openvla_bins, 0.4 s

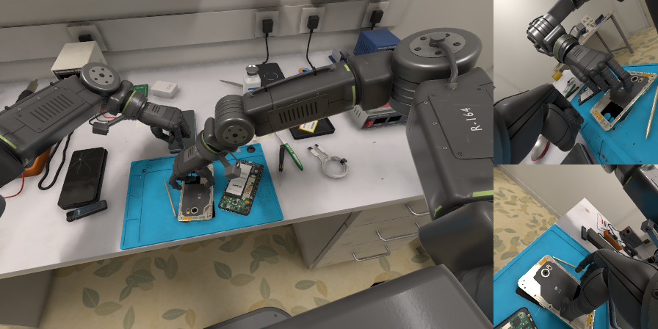R -119 48 539, -1 62 79, -100 6 -5, 34, tips 14 10 100, 14 73 103, 5 40 81, -8 34 55, -18 33 50. L -157 -47 573, 27 62 74, -96 8 28, 0, tips 17 -37 67, 15 -39 104, 5 -36 62, -8 -34 55, -18 -32 50. Base. Head -17 52. Camera 497, 0 -61 -79

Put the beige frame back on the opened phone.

128 128 128 128 128 128 255 127 121 127 131 133 127 130 151 132 128 128 128 128 128 128 128 128 128 128 128 128 0 128 128 128 128 128 128 128 128 128 128 128 128 128 128 128 128 128 128 128 128
